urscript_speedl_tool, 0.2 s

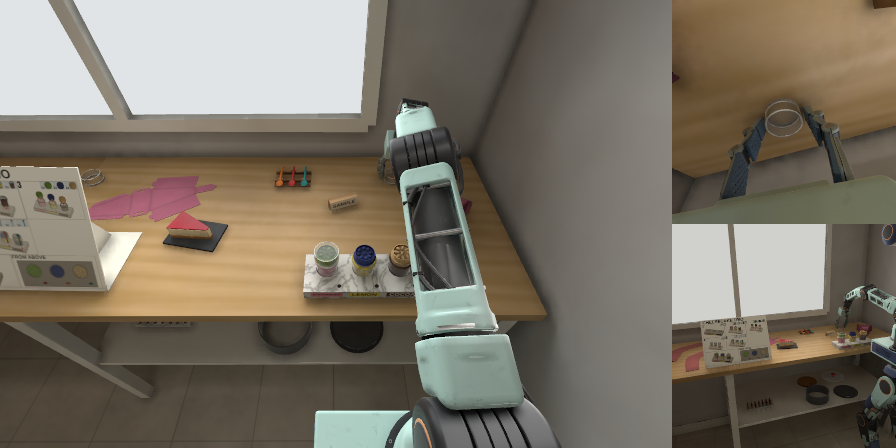R 191 645 815, 1 94 35, -100 -1 5, 68. Base. Camera 1534, 0 74 67, 100 0 0

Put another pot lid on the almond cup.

speedl(in_tool([0.000, 0.000, 0.000, 0.00, 0.00, 0.00]), a=5)
rq_move(130)
set_base([0.000, 0.000, 0.00])
